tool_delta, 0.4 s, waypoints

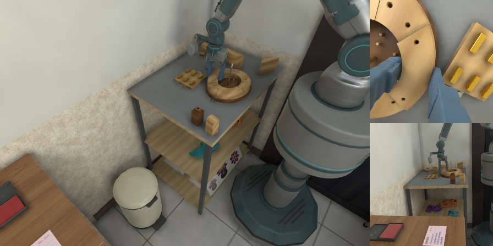R 123 659 913, -4 100 3, -87 -5 48, 46. Base. Camera 705, 0 75 67, 100 0 0

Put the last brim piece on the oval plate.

R500500510500500500489 B500500500
